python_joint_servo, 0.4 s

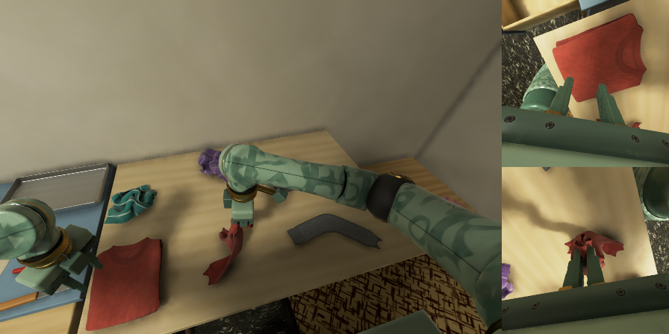R joints 57 23 -69 100 101 -123 35, 416 -81 955, -1 1 -100, -97 24 1, 7. L joints 74 62 -94 117 99 -90 -37, 373 284 951, -1 0 -100, 86 -52 -1, 36. Torso joints 420. Base. Head -15 45. Camera 119 -21 1459, 68 -18 -71, -26 -97 0
right.servo_j([0.997, 0.405, -1.208, 1.754, 1.762, -2.151, 0.614])
right.gripper.move(0.007)
left.servo_j([1.299, 1.085, -1.649, 2.048, 1.722, -1.570, -0.639])
left.gripper.move(0.036)
torso.move(0.420)
base.move(0.000, 0.000, 0.000)
head.move(-0.260, 0.787)

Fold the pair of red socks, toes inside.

right.servo_j([1.164, 0.320, -1.259, 1.751, 1.961, -2.243, 0.792])
left.servo_j([1.300, 1.086, -1.648, 2.050, 1.723, -1.572, -0.638])
